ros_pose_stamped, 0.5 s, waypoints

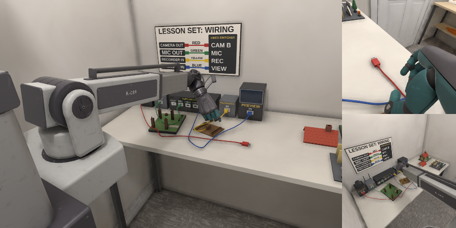R 661 -158 90, 26 -34 -90, -79 -62 0, 15, tips 17 24 104, 17 72 105, 6 36 87, -8 32 78, -18 32 70. Base. Camera -246 -554 596, 73 53 -43, 56 -83 -8
pose: {position: {x: 0.6611, y: -0.1580, z: 0.0896}, orientation: {x: 0.877, y: -0.427, z: 0.199, w: 0.098}}
gripper: {position: 0.0151}
thumb: {thumb_x: 0.0173, thumb_y: 0.0238, thumb_z: 0.1045}
index: {index_x: 0.0173, index_y: 0.0715, index_z: 0.1054}
middle: {middle_x: 0.0061, middle_y: 0.0362, middle_z: 0.0867}
ring: {ring_x: -0.0083, ring_y: 0.0315, ring_z: 0.0783}
little: {little_x: -0.0180, little_y: 0.0323, little_z: 0.0703}
base: {forward: 0.0000, left: 0.0000, turn_left: 0.000}

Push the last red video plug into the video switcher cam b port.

pose: {position: {x: 0.6436, y: -0.2483, z: 0.0396}, orientation: {x: 0.800, y: -0.557, z: 0.182, w: 0.129}}
gripper: {position: 0.0150}
thumb: {thumb_x: 0.0172, thumb_y: 0.0236, thumb_z: 0.1045}
index: {index_x: 0.0172, index_y: 0.0716, index_z: 0.1053}
middle: {middle_x: 0.0061, middle_y: 0.0361, middle_z: 0.0868}
ring: {ring_x: -0.0083, ring_y: 0.0314, ring_z: 0.0779}
little: {little_x: -0.0177, little_y: 0.0323, little_z: 0.0701}
base: {forward: 0.0001, left: 0.0001, turn_left: 0.000}
